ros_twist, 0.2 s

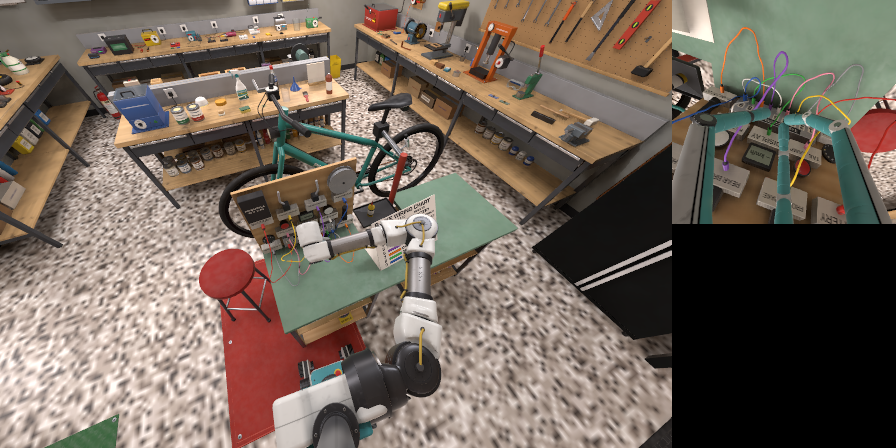R 566 -87 269, 40 -8 -91, 12 99 -4, 15, tips 0 -28 199, 6 3 200, -6 3 200. Base. Camera 12 -29 1168, 57 -17 -80, -30 -95 -1

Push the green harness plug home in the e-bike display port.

twist: {linear: {x: -0.137, y: -0.008, z: 0.080}, angular: {x: 0.17, y: 0.39, z: -0.68}}
gripper: {position: 0.015}
thumb: {thumb_x: 0.000, thumb_y: 0.000, thumb_z: 0.000}
index: {index_x: 0.000, index_y: 0.000, index_z: 0.000}
middle: {middle_x: 0.000, middle_y: 0.000, middle_z: 0.000}
cmd_vel: {linear: {x: 0.000, y: 0.000}, angular: {z: 0.00}}
